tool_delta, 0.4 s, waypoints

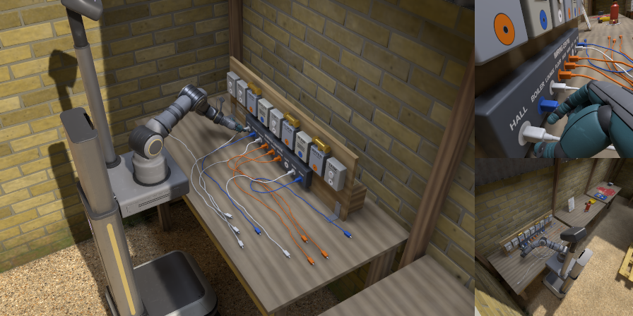R 12 1249 1765, 71 61 36, 45 -1 -89, 15, tips 10 20 104, 12 59 105, 6 37 55. Base. Camera 1318, -1 63 78, 100 1 0

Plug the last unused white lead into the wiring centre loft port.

R505502452500500500518t502488501i500512500m500500507 B500500500
